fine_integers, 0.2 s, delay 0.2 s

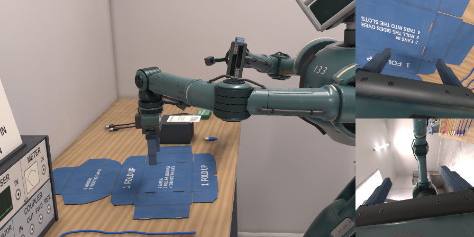R 326 -86 316, 7 100 6, 19 4 -98, 110. L 563 41 101, -1 2 -100, 0 100 2, 101. Base. Camera 426 1420 595, 5 -96 -28, -100 -4 -5
32562,-8593,31625,-15149,-888,-2045,11000,56330,4118,10118,-17,-31349,-265,10100,0,0,0

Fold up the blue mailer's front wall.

27727,-5431,23768,-17868,-8715,-3160,11000,56328,4115,10122,-18,-31348,-257,10100,-9,-7,0
